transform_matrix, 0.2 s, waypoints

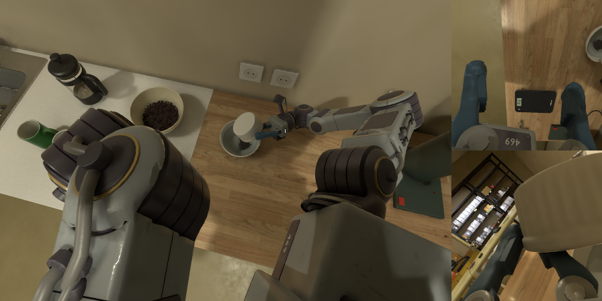R 227 -360 166, 61 79 10, 70 -47 -54, 4. L 305 -60 438, 0 0 -100, 0 -100 0, 72. Base. Camera 185 -50 788, 16 -32 -93, -90 -44 0
right matrix: 0.379 0.695 0.611 0.227 -0.402 -0.470 0.785 -0.360 0.833 -0.543 0.101 0.166; gripper: 0.004
left matrix: 1.000 0.000 -0.001 0.305 0.000 -1.000 0.000 -0.060 -0.001 0.000 -1.000 0.438; gripper: 0.072
base: 0.000 0.000 0.000

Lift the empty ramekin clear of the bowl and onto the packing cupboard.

right matrix: 0.537 0.547 0.642 0.234 -0.451 -0.457 0.767 -0.354 0.713 -0.702 0.001 0.191; gripper: 0.000
left matrix: 1.000 0.000 0.000 0.306 0.000 -1.000 0.000 -0.060 0.000 0.000 -1.000 0.438
